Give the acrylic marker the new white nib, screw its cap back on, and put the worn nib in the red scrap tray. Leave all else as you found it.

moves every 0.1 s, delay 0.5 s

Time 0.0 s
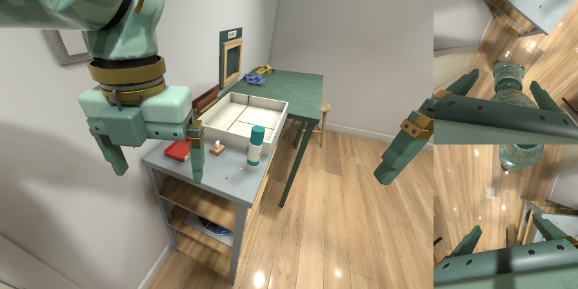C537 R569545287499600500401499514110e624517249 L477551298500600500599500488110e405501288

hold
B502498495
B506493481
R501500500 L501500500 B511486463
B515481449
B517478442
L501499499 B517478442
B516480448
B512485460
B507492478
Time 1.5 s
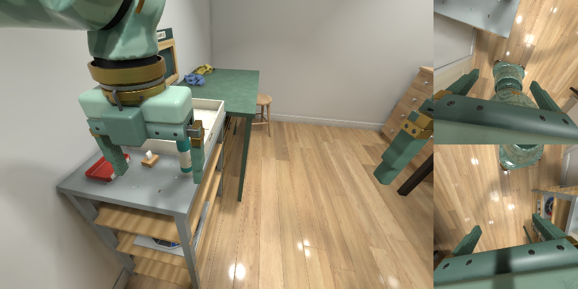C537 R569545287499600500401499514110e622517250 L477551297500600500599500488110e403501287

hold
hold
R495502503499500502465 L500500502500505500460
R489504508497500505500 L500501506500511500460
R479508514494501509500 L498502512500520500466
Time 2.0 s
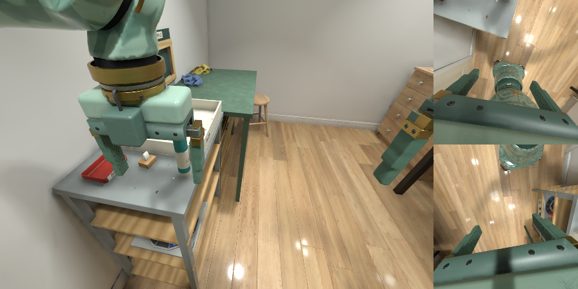C537 R569545287499600500401499514110e624517249 L478551297500600500599500488110e405501288

R470511519492503512500 L498502518500528500500
R461515525490504516500 L498503524500536500500
R454517529489506519500 L497504527500541500500
R449519530487508521500 L497504530501544500500
R447519530486510522500 L497504532501545500500
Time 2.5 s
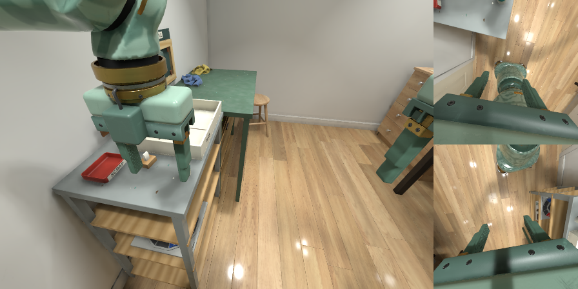C537 R565546289494600497401495514075e623518251 L477551299500600500597500476065e405502289

R446518531486513522500e486523517 L497504533501544500500e508529515
R445518532485516521500e472543526 L497504534500545500500e509525513
R445518533483518520500e467555526 L497505534500545500500e509517509
R446521535481520521500 L497505535501545500500e509508506
R449520536481522519500 L497505534501545500500e509506505
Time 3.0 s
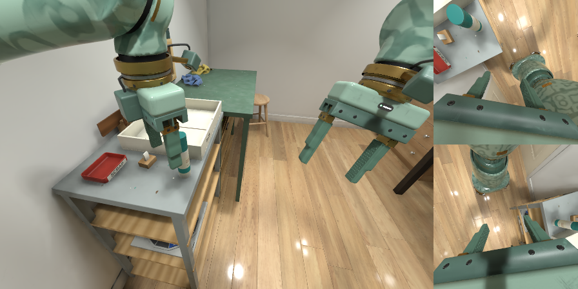C537 R543554304462590479409469528075e614530268 L476553313500600500558500419065e407513296

R451521537480523518500 L497504533501545499500e511507506
R454524539478525516500 L497504533501545499500e512509506
R458528541477527514500 L497504532502544500500e515508507
R463531541476528512500 L498504529502543500500e516508507
R469533538476527511500 L499504526501541500500e516509506
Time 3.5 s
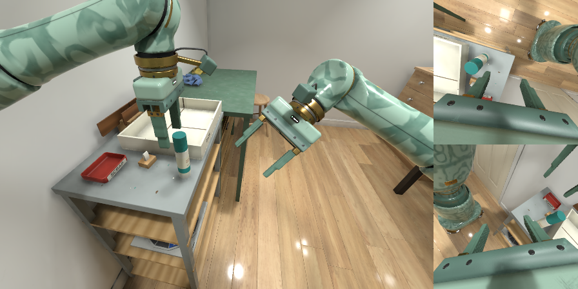C537 R515564322425560472439454564075e599551281 L474556332500600499479499402065e411523302

R475531533480523510500 L499503522501536500500e513507504
R482524526486518509500 L499502516501527499500e508503502
R488515517492513507500 L499500510501518500500
R494508509496508505500 L500500505501510500500
R498504503
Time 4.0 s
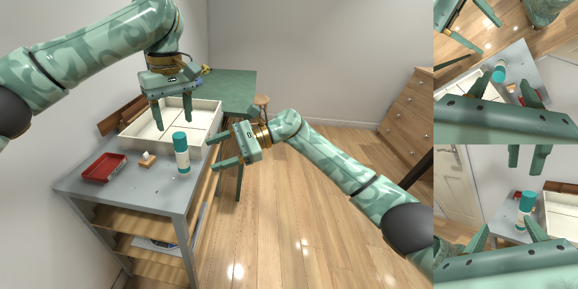C537 R493579343405530493486480597075e580572285 L473559349500600499414499448065e418528305

L500500500501501500500
hold
hold
hold
hold
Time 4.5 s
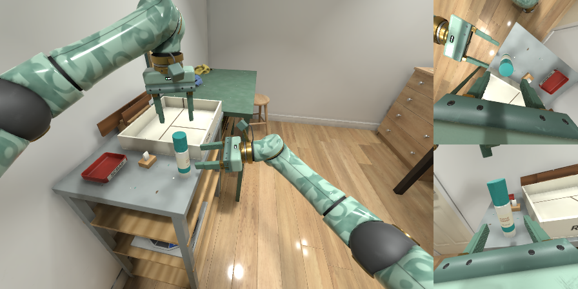C537 R486589354402517511511500599075e570582282 L472561355500600499401500484065e424530307

hold
R500498499 L500498499
hold
R500498499
L500499499
R500499500
hold
R498500499 L500501499500503500500
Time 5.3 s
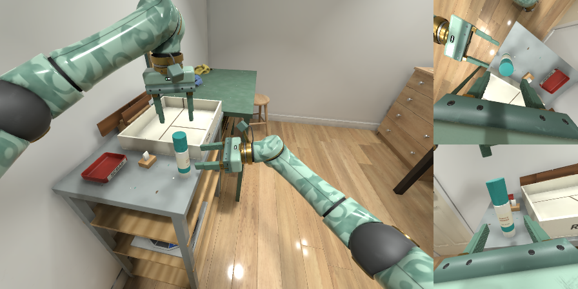C537 R486589354402517511512500599075e570583282 L472560355500600500401500484065e424530307

R494501499 L500503499500508500500
R489502499 L499507499500517500500e497504500
R485502500 L499511499500528500500e496509500
R480503500 L499515499501535500500e496514501
R476504500 L499519499501537500500e496518501
R474504500 L499520499500533500500
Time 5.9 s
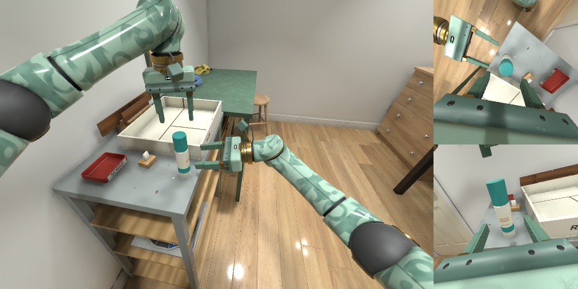C537 R485589354402517511512500599075e570582282 L472560355500600500401500485065e424530307

R475504501 L499521499500525500500
R479504501 L500521499500515500500e497516500
R483503501 L499518499500507500500e495510499
R487501501 L500513499
R492500501 L500508499
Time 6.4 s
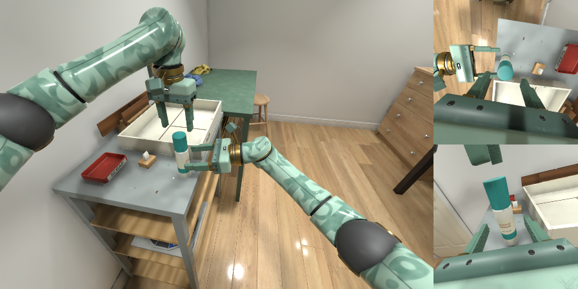C537 R477591354402517511512500599075e563582283 L472568355500600500406500535065e422536307

R496500500501500500460 L500504499500499500460
R498500499501500500460 L500502499500499500460
R499500499500500500469 L500501499500500500464
R500500499
hold
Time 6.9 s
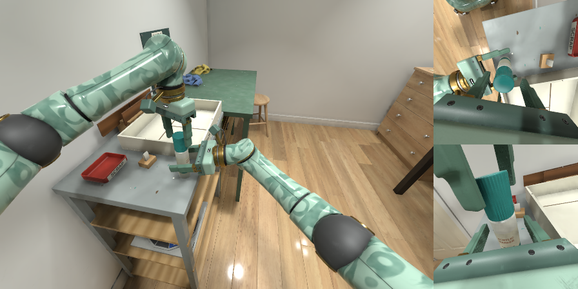C537 R467593355402517511511501599075e553580284 L472577355500600500419500559065e421544307

hold
hold
hold
L499500500500476500500
L500500500500451500500
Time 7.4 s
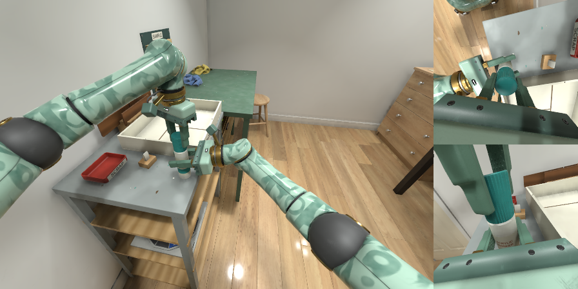C537 R465593355402517511512500599039e551579284 L472579354500600499419501558038e420545307

L499500500500440500500
L500500500500440500500
L500500500500440500500
L500500500500441500500
L501500500500441500500
L501501500500440500500
L501501500500441500500
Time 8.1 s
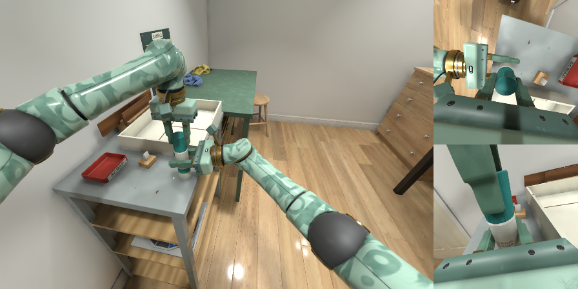C537 R465593355402517511511500599039e551579285 L472579355500600500400500507038e419540307

L501501500500440500500
L501501501500440500500
L501501501500441500500
L500501501501441500500
R499500500501500499500 L500501500501441501500
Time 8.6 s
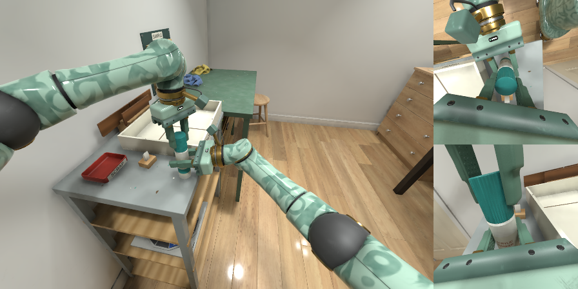C537 R465593355402517511511500599039e551579284 L472579355500600499449499414038e418532306

L500501501500441501500
L500501501500441501500
L500502500500440501500e507481496
L500502500500440501500e505488497
L500502501500441501500e503495499
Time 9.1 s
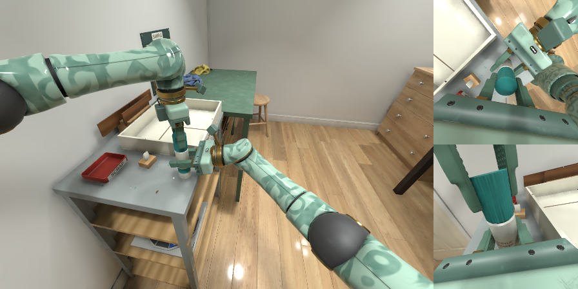C537 R465593355402517511511501599039e551579285 L472579354500600499553499415038e419524305

L499502501499441501500e501499499
L499502501500441501500e500500500
L499502500500445501511e499502500
L499502500500467501500
L499502500500495500500
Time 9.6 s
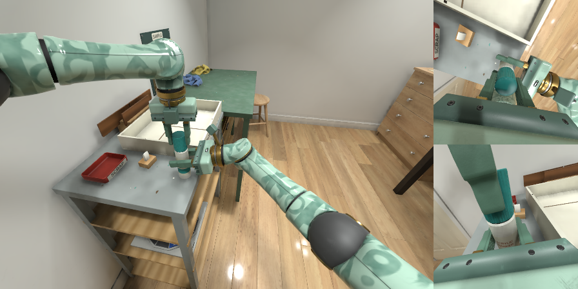C537 R465593355402517511511501599039e551579285 L472578355500600500600500509038e421516303

L500499499500524500500
L500498499500545500500
L501499500501555499500
L500499500501559499500
L500499500501560500500
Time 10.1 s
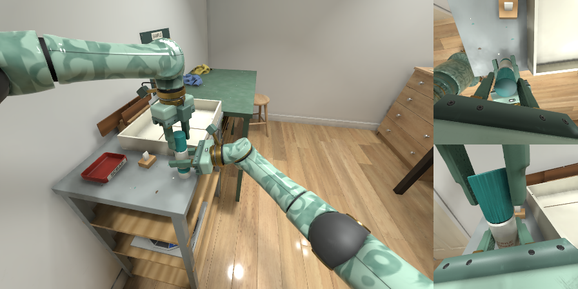C537 R465593355402518511511500599039e551579284 L471579355500600500552500586049e421515302

L500499500501560500500
L500500500500560500500
L500500499500561500500
L500500499501560500500
L499499500501560500500
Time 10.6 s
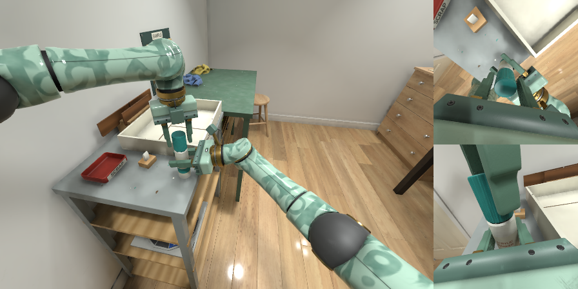C537 R465593355402517511511500599039e551579284 L472578355500600500597500525049e419522304

L499499500501561500500
L500500500501560500500
L500500500501559500500
L501499499500560500500
L500499499501561500500
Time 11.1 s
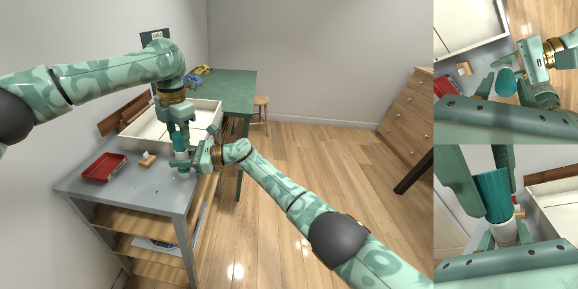C537 R465593355402517511511500599039e551579284 L472578354500600500573500432049e418531306

L500500500501560500500
L500500500501559501500
L500499500501560501500
L500499499501560500500e503509500
L500500499500560500500e502504500
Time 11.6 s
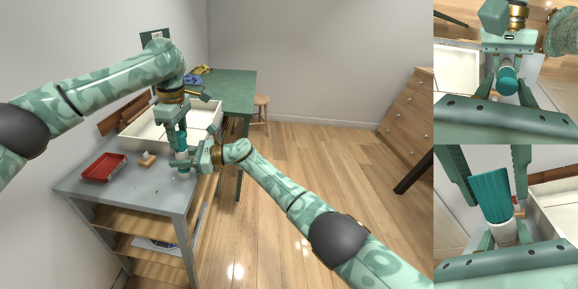C537 R465593355402518511511500599039e551579284 L472578355501600500461500408049e419539307

L500499500501561500500e501501500
L500500500501560500500e499500500
L500499499501560500500e499500500
L500500499500559500500
L500499500500560500500
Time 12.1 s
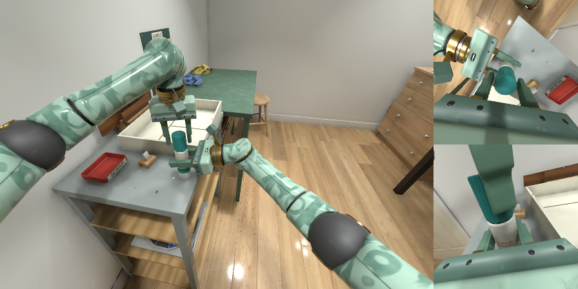C537 R465593355402517511511500599039e551579284 L472579355500600500400500494049e421546307

L500500500501556500475
L500500499501534500500
L500499499500510501500
L499500501500499501500
hold
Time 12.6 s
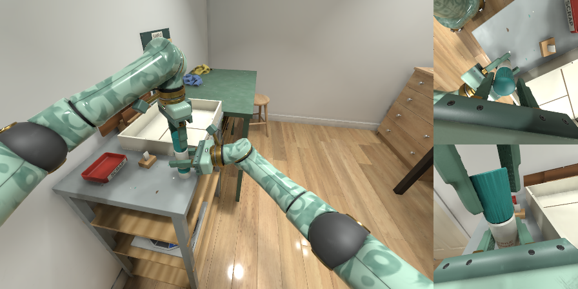C537 R465593355402517511511500599039e551579284 L472579355500600500451500587049e422548308

hold
hold
hold
L499500500500475500500
L499500500500451500500
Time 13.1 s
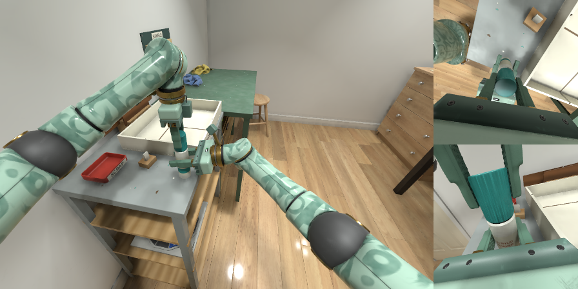C537 R465593355402517511512501599039e551579285 L472579354500600499501501600038e424551308

L499500500500441501500
L500500500500441501500
L500500501500441500500
L500500501500440500500
L499500501500440500500
L499500500500440500500
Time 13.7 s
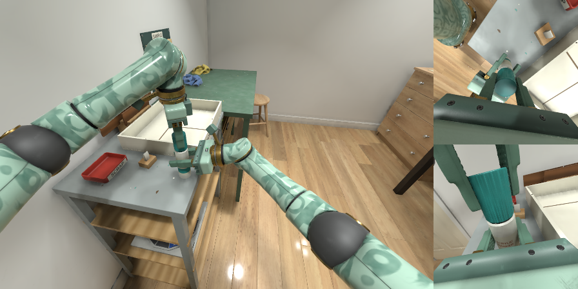C537 R465593355402518511512500599039e551578285 L472579354501600500457501590038e422549308

L499500500500440500500
L500500500500440500500
L500500501500440500500
L499501501500439500500
L499501500500439499500
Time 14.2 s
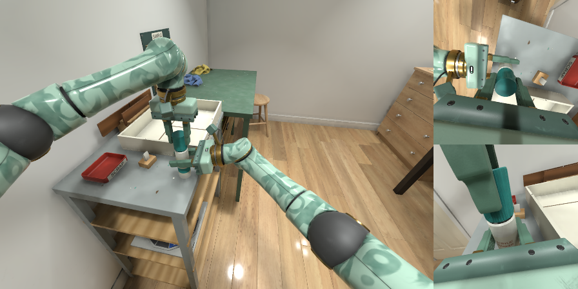C537 R465593355402518511512501599039e551578285 L472578354500600500400500506038e419539307

L499501500500440500500
L500501500500440500500
L500501500500441500500
L499501500500440500500
L499501500500441500500
